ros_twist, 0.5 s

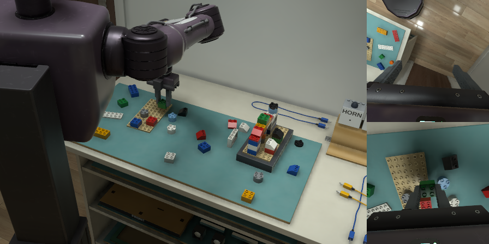R 551 -175 78, -1 -1 -100, -33 -94 1, 30. L 432 354 455, 0 0 -100, 0 100 0, 110. Base. Camera -758 -415 991, 79 10 -60, 13 -99 1

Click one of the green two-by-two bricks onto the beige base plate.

right_twist: {linear: {x: -0.005, y: 0.029, z: -0.049}, angular: {x: 0.01, y: -0.01, z: 0.07}}
right_gripper: {position: 0.000}
left_twist: {linear: {x: 0.000, y: 0.000, z: 0.000}, angular: {x: 0.00, y: 0.00, z: 0.00}}
left_gripper: {position: 0.110}
cmd_vel: {linear: {x: 0.000, y: 0.000}, angular: {z: 0.000}}
